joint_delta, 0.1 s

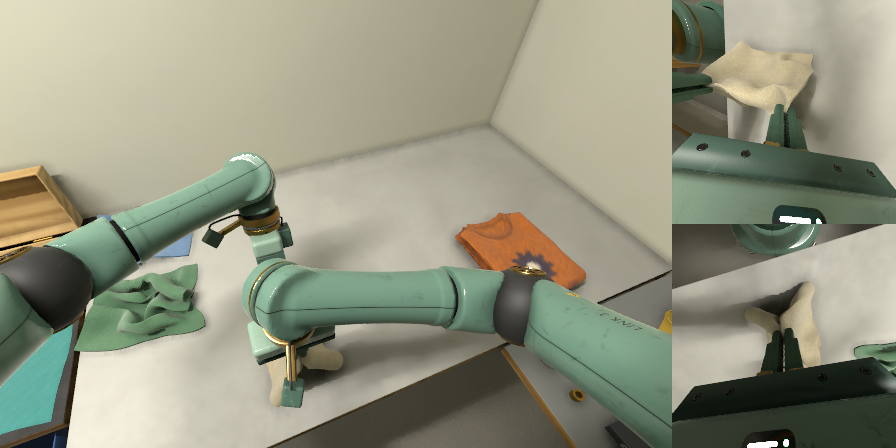R joints 51 8 -82 106 89 -125 120, 311 36 930, 7 2 -100, -25 97 0, 4. L joints 64 14 -75 64 121 -117 11, 446 72 924, -38 -9 -92, 89 22 -39, 4. Torso joints 424. Base. Head -6 49. Camera 117 -8 1459, 66 -7 -75, -10 -100 0

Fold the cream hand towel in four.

R532498499517550478536498 L517524493567497501544496 B500500500
